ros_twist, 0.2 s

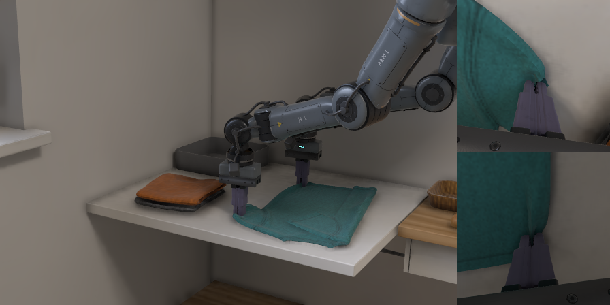R 535 -209 15, 1 0 -100, 97 23 1, 3. L 545 101 15, 0 0 -100, 97 22 0, 2. Base. Camera -348 1490 603, 54 -80 -26, -83 -56 1

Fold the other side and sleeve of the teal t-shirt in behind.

right_twist: {linear: {x: 0.000, y: 0.000, z: 0.000}, angular: {x: 0.00, y: 0.00, z: 0.00}}
right_gripper: {position: 0.006}
left_twist: {linear: {x: 0.000, y: 0.000, z: 0.009}, angular: {x: 0.00, y: 0.00, z: 0.00}}
left_gripper: {position: 0.000}
cmd_vel: {linear: {x: 0.000, y: 0.000}, angular: {z: 0.00}}
